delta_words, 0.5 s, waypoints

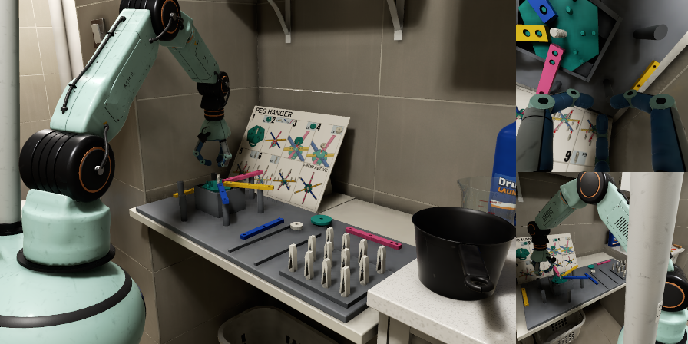R -138 356 1309, -3 99 10, -66 -9 74, 27, tips 0 -22 132, 18 11 132, -18 11 132. Base. Camera 479, -1 28 96, 100 2 0

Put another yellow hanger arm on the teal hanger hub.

R left 86 down 52 away 58 tipaway 2 ccw 2 tipleft 6 close 1t500500500i499500500m500500500
